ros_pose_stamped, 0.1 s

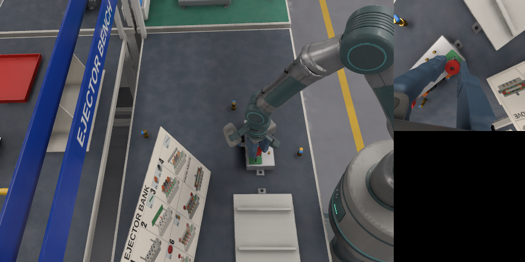R 461 -85 107, 0 1 -100, 76 66 1, 28. Base. Camera 469 581 1227, 15 -54 -83, -98 -18 -6
pose: {position: {x: 0.4608, y: -0.0847, z: 0.1075}, orientation: {x: -0.415, y: -0.910, z: -0.004, w: 0.001}}
gripper: {position: 0.0283}
base: {forward: 0.0000, left: 0.0000, turn_left: 0.000}

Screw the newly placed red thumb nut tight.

pose: {position: {x: 0.4635, y: -0.0916, z: 0.1083}, orientation: {x: -0.630, y: -0.777, z: -0.004, w: 0.000}}
gripper: {position: 0.0176}
base: {forward: 0.0000, left: 0.0001, turn_left: 0.000}
